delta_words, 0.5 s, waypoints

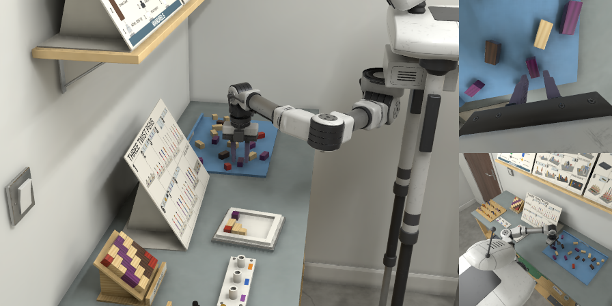R 42 879 1822, 1 100 -1, 99 -1 -16, 31. Base. Camera 1780, 0 43 90, 100 -1 0

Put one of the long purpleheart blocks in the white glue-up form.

R down 10 ccw 1 close 31 B500500500
